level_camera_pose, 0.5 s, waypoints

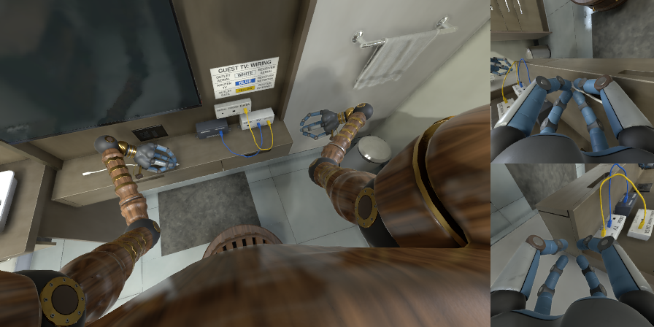R 333 831 639, -78 61 13, -34 -59 73, 32, tips 0 -25 179, 25 0 179, 0 26 179, -25 0 179. L -376 843 430, 70 71 7, -43 50 -75, 11, tips 0 17 178, 15 0 176, 0 -13 176, -17 -3 178. Base. Camera 870, 0 89 45, 100 0 0
R583708410422561513466441573032t500500500i500500500m500500500r500500500 L406711357570571507457550425011t500500500i500500500m500500500r500500500 B500500500

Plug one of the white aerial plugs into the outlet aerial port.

Rt500499500 L407711349570572501449550430008t500498499r504502498
